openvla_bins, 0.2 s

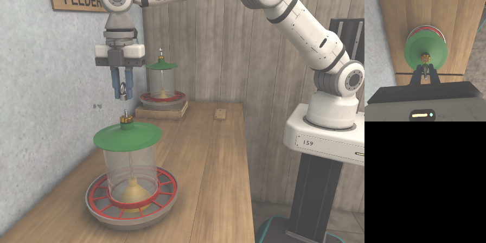R -150 -71 655, -1 93 37, 100 4 -8, 19. Base. Camera 1296, -1 -93 -37

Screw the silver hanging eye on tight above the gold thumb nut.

128 136 133 128 128 128 22 128 128 128
